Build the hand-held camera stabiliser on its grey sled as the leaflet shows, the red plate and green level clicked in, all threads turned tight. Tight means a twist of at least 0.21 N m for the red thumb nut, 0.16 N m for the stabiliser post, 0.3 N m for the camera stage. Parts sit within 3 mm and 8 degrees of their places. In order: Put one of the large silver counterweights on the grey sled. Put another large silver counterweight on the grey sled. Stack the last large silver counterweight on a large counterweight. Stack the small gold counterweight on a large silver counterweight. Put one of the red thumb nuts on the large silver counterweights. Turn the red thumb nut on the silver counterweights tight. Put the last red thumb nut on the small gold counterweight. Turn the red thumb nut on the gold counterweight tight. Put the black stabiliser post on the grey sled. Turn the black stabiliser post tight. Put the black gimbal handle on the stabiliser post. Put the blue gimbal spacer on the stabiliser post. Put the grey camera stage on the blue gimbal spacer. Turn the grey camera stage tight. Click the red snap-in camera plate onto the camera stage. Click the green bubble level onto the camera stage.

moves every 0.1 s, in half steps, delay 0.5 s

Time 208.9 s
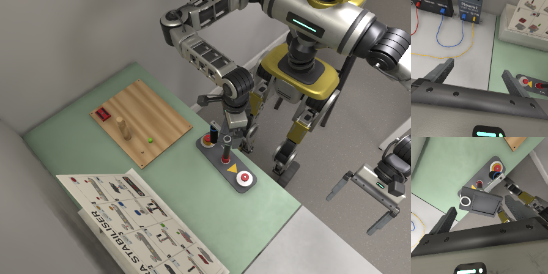C560 R518696368500600500464500593110e479652428 L589693302450572452431502573110e679673360

R500500500500398500500
R500500500500398500500
R500500500500398500500
R500500500500396500500
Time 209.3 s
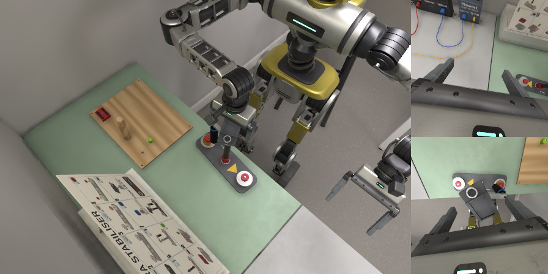C560 R518696368500600500410500543110e479651428 L589693302450572452431502573110e679673360

R500508500500396500500
R500520500500398500500
R500524500501418498500
R500516500501450498500
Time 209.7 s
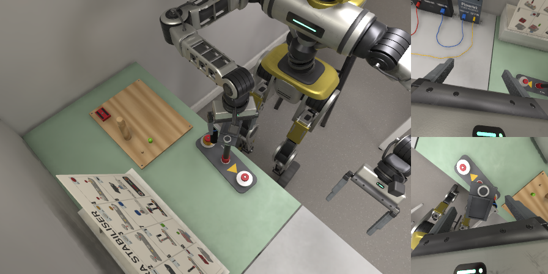C560 R518696368500600500405500468110e479650428 L589693302450572452431502573110e679673360

R500506500500478500500
hold
R500500500500498500500
hold
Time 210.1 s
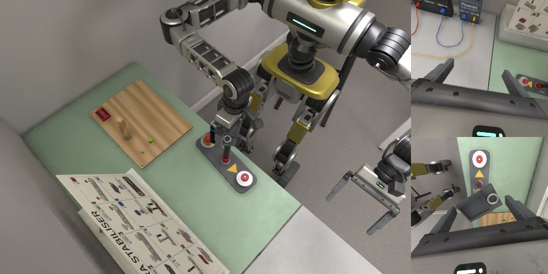C560 R518699369500600500453500412110e478651429 L589693302450572452431502573110e679673360

hold
R500500500500502500468
hold
hold
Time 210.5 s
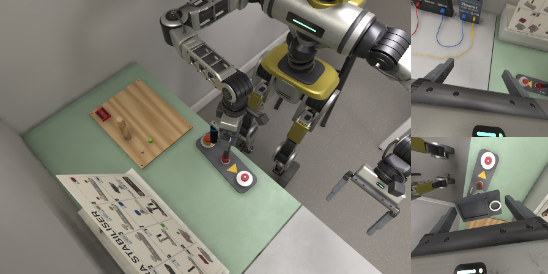C560 R518700369500600500468500405110e478652429 L589693302450572452431502573110e679673360

hold
R500500500500508500500
R500504500500522500500
R498506499500546500500
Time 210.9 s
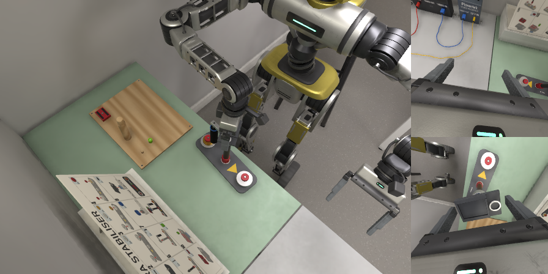C560 R518700369500600500468500405089e478652429 L589693302450572452431502573110e679673360

R498506499500574500500
R500506500500592500500
R500506500500596500500
R500506500500598500500
